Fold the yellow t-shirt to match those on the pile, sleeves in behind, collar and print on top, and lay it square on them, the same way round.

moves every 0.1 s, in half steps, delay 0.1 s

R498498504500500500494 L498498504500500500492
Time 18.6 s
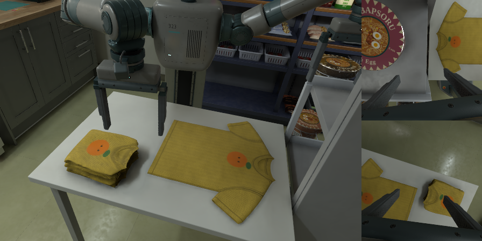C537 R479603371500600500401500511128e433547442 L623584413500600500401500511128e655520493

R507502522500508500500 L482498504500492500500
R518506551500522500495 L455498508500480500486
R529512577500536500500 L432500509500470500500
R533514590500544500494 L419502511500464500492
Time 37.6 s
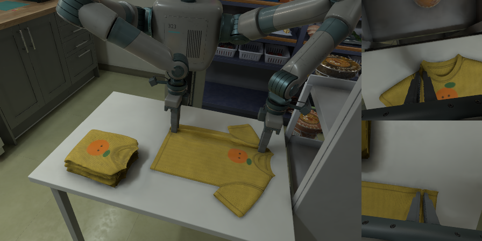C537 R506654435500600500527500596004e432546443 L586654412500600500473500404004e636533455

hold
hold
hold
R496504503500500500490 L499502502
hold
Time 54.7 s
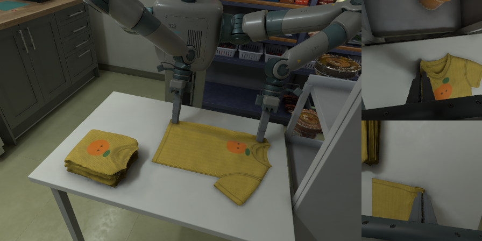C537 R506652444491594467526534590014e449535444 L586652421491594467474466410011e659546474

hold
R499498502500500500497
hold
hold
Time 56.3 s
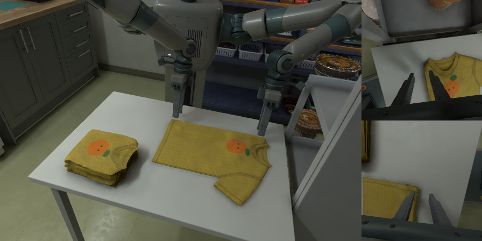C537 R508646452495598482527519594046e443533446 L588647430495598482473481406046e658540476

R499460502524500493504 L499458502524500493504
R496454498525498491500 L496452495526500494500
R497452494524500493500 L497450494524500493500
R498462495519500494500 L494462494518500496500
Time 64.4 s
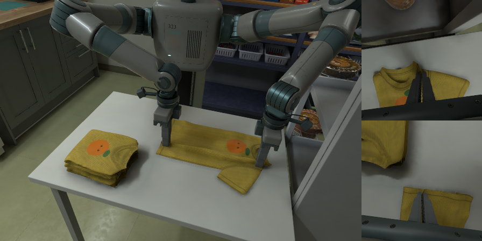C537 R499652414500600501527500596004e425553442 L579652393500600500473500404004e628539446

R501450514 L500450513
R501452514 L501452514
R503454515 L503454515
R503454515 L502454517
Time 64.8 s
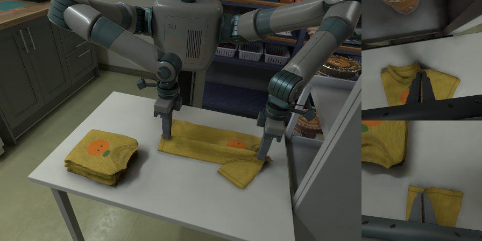C537 R499644416500600500527499596004e424549444 L579645395500600500473500404004e630535449

R503454520 L505454521
R504454522 L504454522
R505456525 L505454525
R505456528e503470511 L505454528
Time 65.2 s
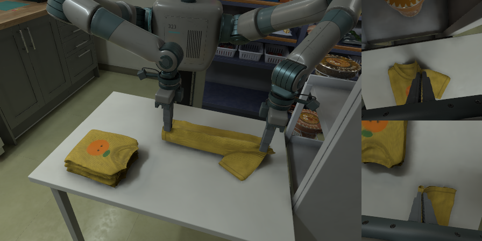C537 R500637419500600500527500596004e423544446 L580638398500600500473500404004e632531453

R506458531 L506456531
R506456531 L506458531
R508460532 L508460532
R507460533 L508460532
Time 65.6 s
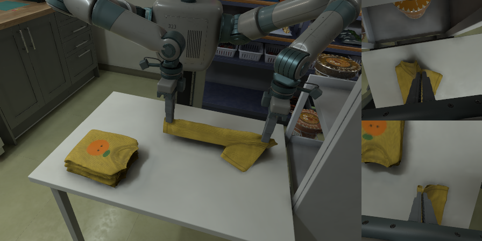C537 R501631423500600500527500596004e423539448 L581631402500600500473500404004e635528458

R507464533 L507462533
R506464535 L508462536
R508466536 L507464538
R509466539 L509466539
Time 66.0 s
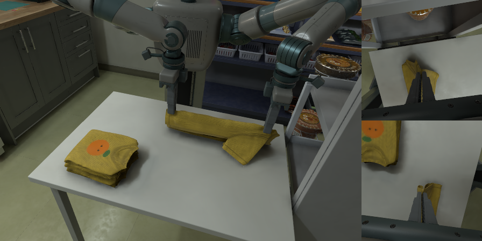C537 R503625428500600500527500596004e423535450 L582626407500600500473500404004e638525463

R510470540 L509470539e523496526
R510472541 L510472541
R510476544 L510476544
R509478546 L509476546
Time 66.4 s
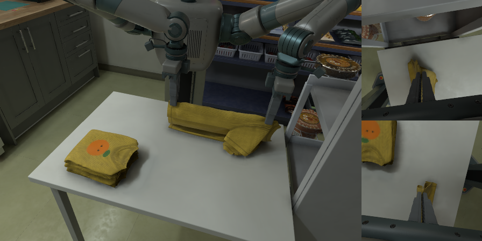C537 R504621434500600500527500596004e424531452 L584621413500600500473500404004e642524468

R510480544 L509480546
R510482544 L510480544
R510484541e510480507 L510484541
R509488539 L510486537
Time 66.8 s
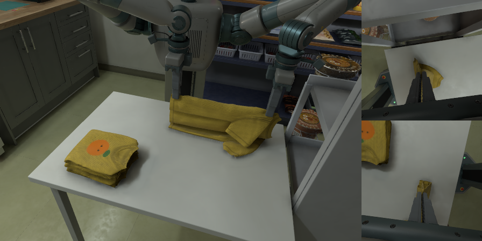C537 R506618441500600500527500596004e425528453 L586618420500600500473500404004e646523474

R507490533 L507490533
R505492528 L505490528
hold
hold
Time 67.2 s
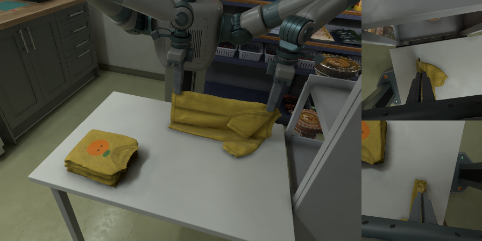C537 R508617445500600500527500596004e426526454 L587617424500600500473500404004e648523477

hold
R498498504
hold
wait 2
L498498504
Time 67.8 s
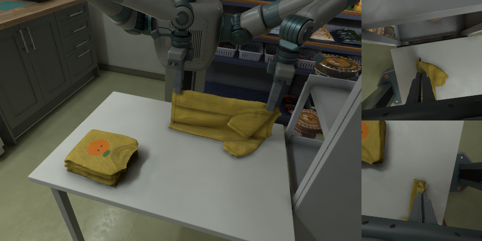C537 R508617445500600501527499596004e426526454 L587617424500600500473500404004e648523477

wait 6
R497508496 L497506496
R494516490503500499500 L496514491503500499500
R492524485505502498500 L493522483505500498500
R493528480508502498500 L493526480508500498500
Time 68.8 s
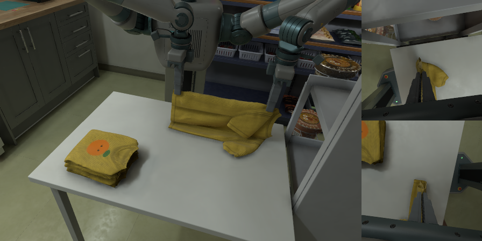C537 R507619444500600502527498596004e426528453 L587619423500600502473502404004e647523475

R491528479508500498500 L491528479508500498500
R493530480508500498500 L493528480508500498500
R493528480508500498500 L493528480508500498500
R493530480508500498500 L493530480508500498500
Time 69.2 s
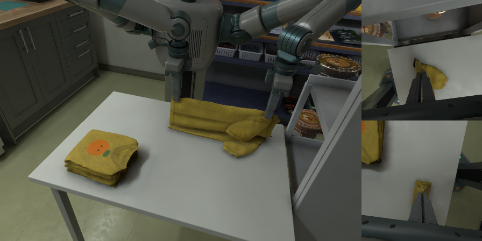C537 R506624441502600507527493596004e424533450 L586624420502600507473507404004e643524469

R491532479509500496500 L492532477508500498500e471520453
R489536478509500496500 L492534477509500496500e470524450
R489536478511500497500 L490534476511500497500e467524448
R492536477511500497500 L490534476511500497500e464524449
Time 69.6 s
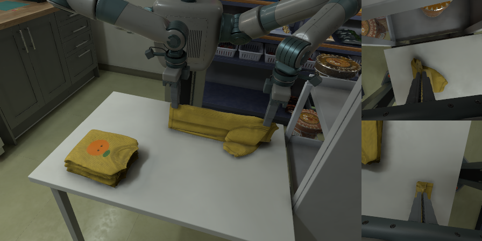C537 R505629437503599512527487595004e423540448 L585629416504599512473513405004e638527462

R492536477511500497500 L492534477511500497500
R492536477511500497500 L492536477511500497500
R490536476511500497500 L492536477511500497500
R490536476509500496500 L491534475508500498500
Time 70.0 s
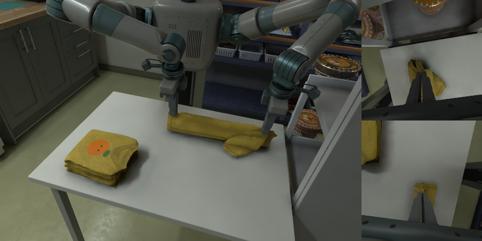C537 R504635433505598519527481594004e422547445 L584635412505598519473519406004e633530454

R491534475508500498500 L490534472508500498500
R492534473506500497500e504532488 L490532472
R490532472505500498500e507532488 L488532471505500498500
R489534469505500498500 L489532469505500498500
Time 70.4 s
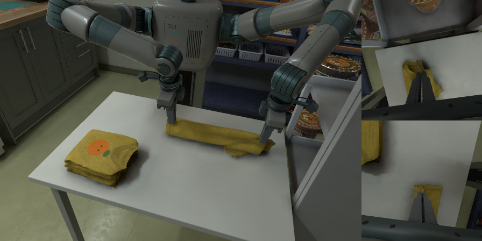C537 R503641428507597523527476593004e422552443 L582641407506597523474523406004e628534448

R488532467 L488532467
R488532464503500499500 L488532464504500497500
R488530464503500499500 L488530464
R487528466 L489528465503500499500
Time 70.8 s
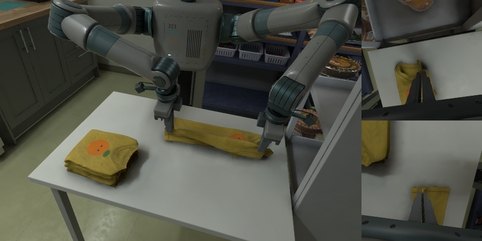C537 R501646423507597525526474593004e423558442 L581646401507596525474526407004e623539442

R487526468 L489524469
R489520474 L492520473e480538473
R492516477500500500500 L492514477e488534480
R492512482 L493512483e492534482
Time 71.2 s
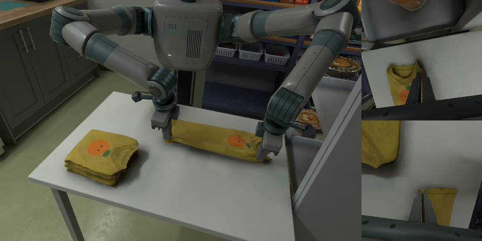C537 R500650418507596526526473593004e423561441 L579650396507596526474527407004e620543439

R492510485 L495508484e491528484
R493506487 L495506488e492528485
R496504491
L497500496
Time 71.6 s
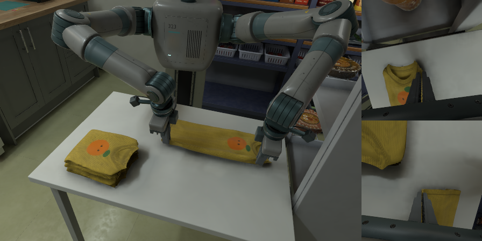C537 R499652415507596526526473593004e424563440 L579652394507596526474527407004e619547437

hold
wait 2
L498498504501500498500
hold
R499498502501500498510 L498498504501500498510
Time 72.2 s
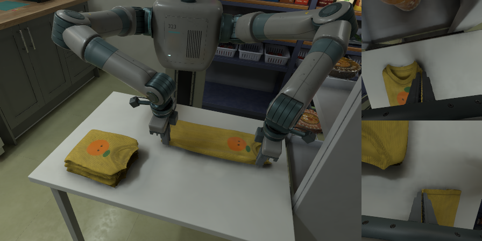C537 R499652415507596526526473593004e424563440 L579652394507596526474527407004e619547437

R498498504501500498509 L499498502500500500509
hold
R498498504500500500500
R499498502
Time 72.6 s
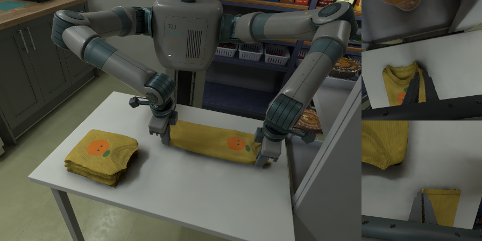C537 R499652415508596526526472592006e423563440 L579652394507596527474528407013e619547437

hold
hold
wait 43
R498498499500500500508 L498498499498500499508
R496498495497500501500 L496496495
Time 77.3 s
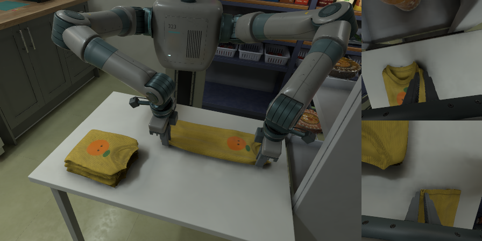C537 R499652415507596526526473592013e424563440 L579652394507596527474527407013e619547437

R494496490496500500508 L494494490496500500508
R494494486493500501500 L492492485493500501500
R493490480490500502504 L493490480489500503504
R492486477487500502500 L493486476486500504500
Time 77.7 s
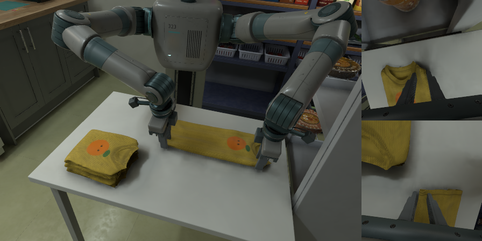C537 R498651413507597524526475593034e424562440 L578651392507597524474525407033e619546437

R490482472485500503504 L492482473485500503505
R488478471484500505500 L490478472482500504500
R489474474481500506504 L489472474482500504504
R492470482481500506500 L492468482481500506500
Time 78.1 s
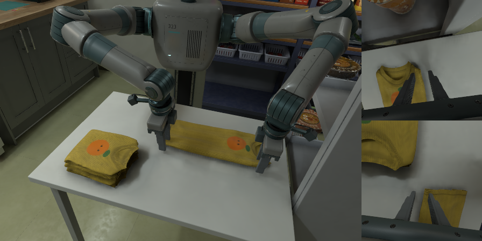C537 R497649408505598517527483595042e423559441 L577649387505599516473517405042e620544438

R496462491481500506505e504458509 L494462490484500505504
R498456499484500505500e503454511 L498456499484500505500
R502448505484500505504 L499448506484500505504e531476528
R502442513486500504500 L502440513484500505500
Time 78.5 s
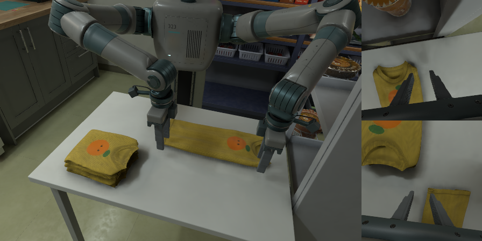C537 R496643407502600507527493596051e423551443 L576643385502600507473507404050e624540443

R501446514487500502500 L501446514486500504500
R501462512 L501462512
hold
hold
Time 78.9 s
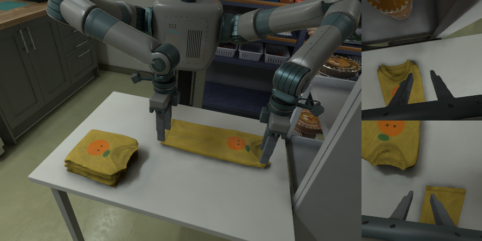C537 R497636408501600500527499596050e423545445 L577636387500600500473500404050e628536447

hold
hold
hold
hold
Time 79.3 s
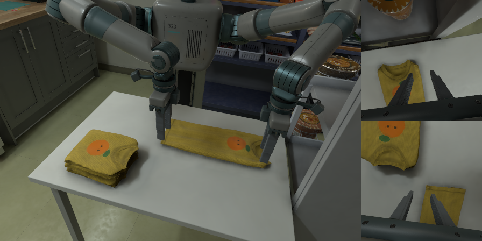C537 R497636408501600500527499596050e423545445 L577636387500600500473500404050e628536447

L501496503
R503498504 L503496506 B501500498
R508498506500498500500 L511496513500498500500 B503501494
R517498511500496500500 L520498522500496500500 B505503490
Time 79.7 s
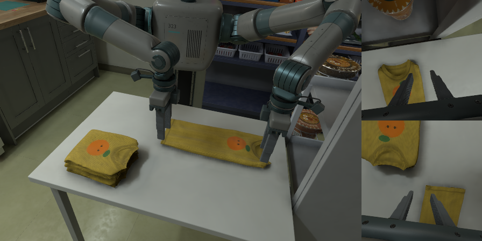C537 R497635408501600500528499596050e423545445 L576635387500600500472500404050e628536447

R525500513500494500500 L529498531500492500500 B506504487
R532500517500492500500 L537500540500492500500 B508504484
R539498521500490500500 L542498548500490500500 B509504481
R541498522500490500500 L547498552500490500500 B510505479
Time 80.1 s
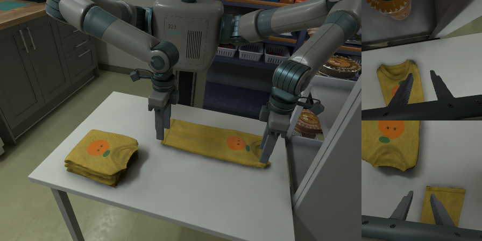C537 R496636408501600500528499596050e422545445 L576636386500600500472500404050e631535443

R542498523500488500500 L550498554501488498500 B511505478
R546498525500488500500 L554498556501488498500 B511505478
R546498525500488500500 L552498555501488498500e555508541 B511505478
R542498523500490500500 L549498553500490500500 B510505480
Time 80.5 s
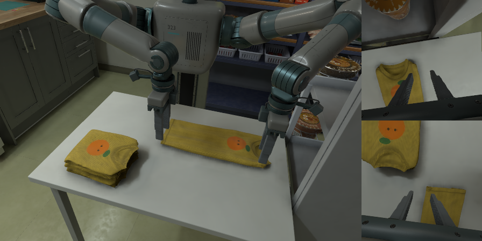C537 R496636408500600501528499596050e422545445 L575636385500600500472500404050e634534438

R538498523500490500500 L546496550500490500500 B509504482
R533498520500492500500 L541498542500492500500 B507503485
R525498516500494500500 L531496535 B506502488
R518498512498496499500 L522496527501496498500 B504502492
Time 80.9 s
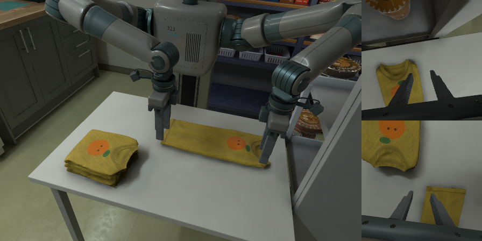C537 R496636408500600501528499596050e422545445 L576636386500600500472500404050e638536435

R511498508 L514498517 B502501496
R506498506500498500500
hold
hold
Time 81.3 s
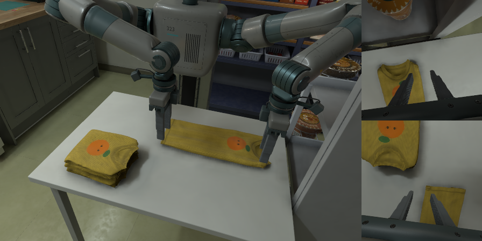C537 R497635408500600500528500596050e423545444 L576636387501600500472500404050e639536435

hold
R506498514500486500500 L495498504500514500500
R516498529497470501503 L493498510500528500503
R524498540497458501500 L488498514503542499500
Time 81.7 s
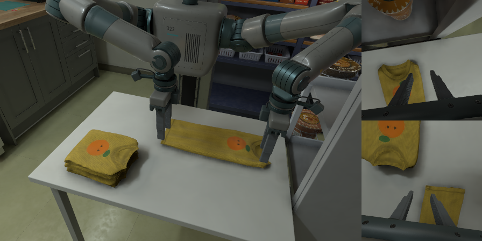C537 R497635409500600501525499597051e423545444 L576636387501600500470500405050e639536435

R529498543497454501500 L487498516503546499500
R529498543497452501500 L485498515503548499500
R530500541497452501503 L483498514503548499504
R533500540497452501500 L483498516503548499500
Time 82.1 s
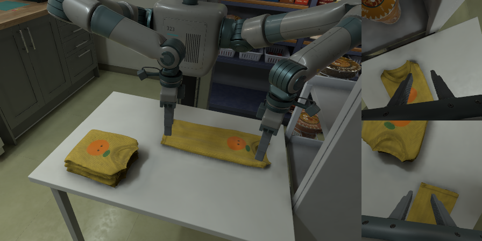C537 R502635415499600499500501600057e425545444 L574636389501600501447502415057e638537434

R536500540497452501500 L480498516504548500500
R536500538499452502500 L480498516504548502500
R537500536499452502504e530500491 L477500517504546502503e490510485
R538500534499452502500 L475500516502546501500e490510485
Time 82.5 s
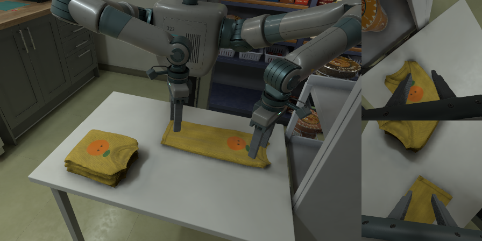C537 R507636421499600497474502596061e429545442 L572636391502600503427503432060e637537432

R538498534497452501500 L475500516502546501500
R541498533497454501500 L473500517502548501500
R543500534496454503500 L472500519504548502500
R547502534498454504500 L469500520504548502500
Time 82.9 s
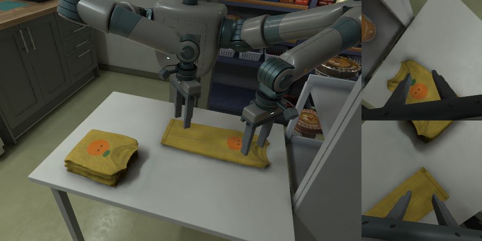C537 R514636426499600496450503586060e434545441 L568636393502600504412503453060e635538430

R552502535498452504500 L466500521504548502500
R556502535498452504500 L462500520504548502500
R557502533498452504500 L459502521504546502500
R558502531498452504500 L458504523504546502500
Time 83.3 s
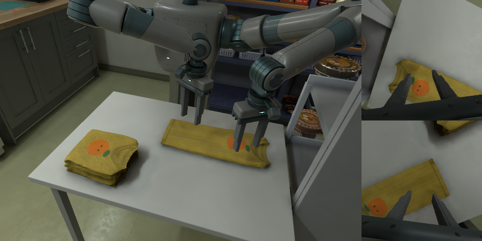C537 R522636431498600494429502570060e443546439 L562637396502600505403503478060e631537428

R560504528499452502500 L456502522504546502500e472508476
R559504525499452502500 L457504520503548504500
R557506521498452504500 L457504520504548505500
R551506514498452504500 L458506518504548505500
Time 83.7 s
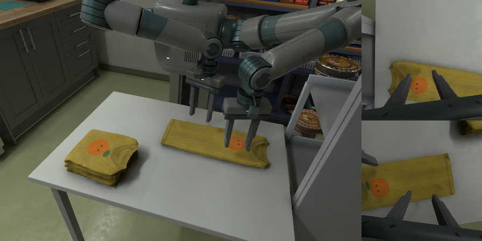C537 R531637435498600493413501549060e452547437 L556637399503600507400502503060e627538424

R550506509498456504500 L458506518505544503500
R547510500499468502500e550512495 L459510517504532502500
R546516495e548514496 L458514514
R545522492 L458520514
